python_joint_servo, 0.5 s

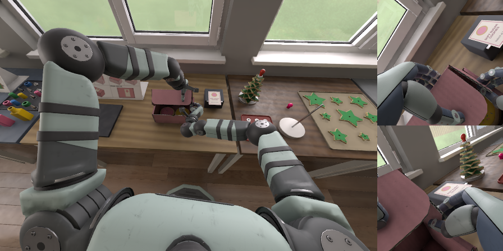R joints 74 5 71 83 11 88 21, 603 44 113, 83 45 -33, 48 -88 1, 0, tips 12 32 104, 17 43 104, 4 44 104, -10 38 101. L joints 126 10 40 90 38 1 -13, 603 92 186, -1 0 -100, -100 5 1, 61, tips 14 0 104, 18 -73 105, 3 -73 105, -10 -74 102. Torso joints 683. Base. Head 7 58. Camera 121 9 662, 52 7 -85, 12 -99 0
right.servo_j([1.288, 0.090, 1.246, 1.455, 0.199, 1.540, 0.360])
right.gripper.move(0.000)
right.move_thumb(0.012, 0.032, 0.104)
right.move_index(0.017, 0.043, 0.104)
right.move_middle(0.004, 0.044, 0.104)
right.move_ring(-0.010, 0.038, 0.101)
left.servo_j([2.194, 0.181, 0.701, 1.573, 0.666, 0.014, -0.219])
left.gripper.move(0.061)
left.move_thumb(0.014, 0.000, 0.104)
left.move_index(0.018, -0.073, 0.105)
left.move_middle(0.003, -0.073, 0.105)
left.move_ring(-0.010, -0.074, 0.102)
torso.move(0.683)
base.move(0.000, 0.000, 0.000)
head.move(0.125, 1.013)

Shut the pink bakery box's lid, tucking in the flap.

right.servo_j([1.284, 0.095, 1.252, 1.452, 0.205, 1.517, 0.351])
right.move_thumb(0.014, 0.055, 0.094)
right.move_index(0.017, 0.033, 0.100)
right.move_middle(0.004, 0.039, 0.101)
right.move_ring(-0.010, 0.037, 0.101)
left.servo_j([2.122, 0.139, 0.682, 1.441, 0.661, -0.076, -0.251])
left.gripper.move(0.041)
left.move_thumb(0.013, -0.010, 0.105)
left.move_index(0.018, -0.070, 0.105)
left.move_middle(0.003, -0.071, 0.105)
left.move_ring(-0.010, -0.068, 0.102)
